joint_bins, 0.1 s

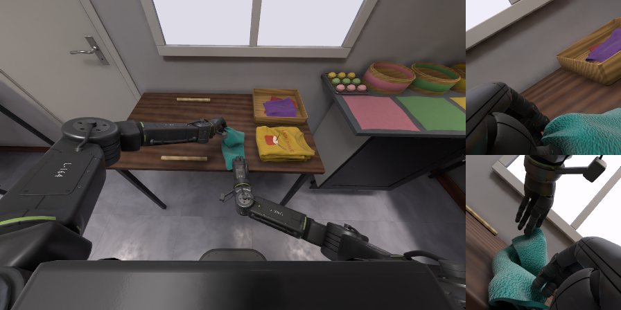R joints 18 21 -68 97 -58 -60 91, 497 -11 794, 69 6 -72, 71 5 70, 21, tips 12 22 105, 18 55 106, 4 55 106, -11 59 102, -23 61 92. L joints 79 25 -111 77 13 -30 106, 661 43 851, 28 -29 -92, -94 12 -32, 7, tips 14 -29 104, 18 -50 107, 3 -48 105, -11 -41 103, -23 -42 92. Torso joints 723. Base. Head 0 54. Camera 127 0 1384, 59 0 -81, 0 -100 0

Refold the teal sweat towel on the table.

128 128 128 128 128 128 128 36 128 129 128 128 126 128 128 127 128 128 127 128 128 126 128 128 128 128 128 128 128 128 0 128 128 128 128 128 128 128 128 128 128 128 128 128 128 128 128 128 128 128 128 128
